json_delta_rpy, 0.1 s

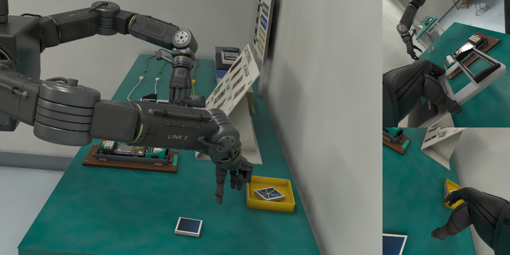R 597 -246 66, 4 -1 -100, 59 80 2, 67, tips 13 -1 104, 20 79 105, 5 79 105, -8 34 56, -18 32 50. L 501 193 114, -4 -1 -100, 12 99 -1, 74, tips 13 6 105, 18 -82 106, 3 -80 106, -11 -80 104, -24 -89 85. Base. Camera 382 -1179 568, 12 93 -35, 99 -10 8

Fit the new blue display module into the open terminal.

{"right": {"position": {"x": -14.5, "y": -11.0, "z": -1.5}, "rotation": {"roll": -0.1, "pitch": 0.0, "yaw": 3.6}}, "left": {"grip": 0.72, "middle": {"middle_x": 1.4, "middle_y": 1.1, "middle_z": -0.4}, "ring": {"ring_x": -0.9, "ring_y": -1.0, "ring_z": 0.4}}}
